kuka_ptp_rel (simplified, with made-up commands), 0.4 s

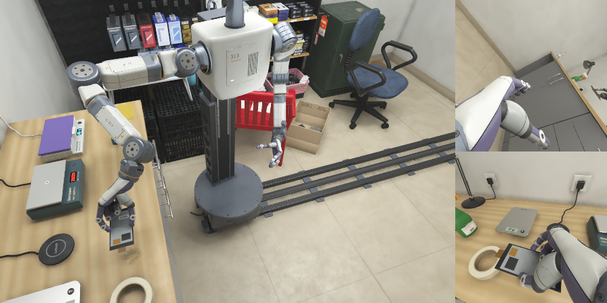R joints 33 96 -48 111 37 -70 149, 479 -620 1030, 61 -10 -78, -20 -98 -3, 32, tips 16 15 123, 15 78 121, 7 45 63, -10 43 56, -22 42 51. L joints -29 24 -26 69 -17 60 115, 198 107 697, 8 -99 11, -99 -6 14, 96, tips 15 12 123, 21 -106 124, 4 -106 125, -13 -107 122, -28 -104 102. Torso joints 737. Base. Camera 991 -545 1756, -61 33 -72, 48 88 0

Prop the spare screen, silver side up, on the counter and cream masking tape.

R: PTP_REL {A1 -1.00, A2 -11.76, A3 -0.27, A4 -11.91, A5 -14.08, A6 6.19, A7 6.02}
R: GRIP(16.4)
L: PTP_REL {A1 -0.04, A2 0.01, A3 0.03, A4 -0.09, A5 0.03, A6 0.20, A7 -0.07}
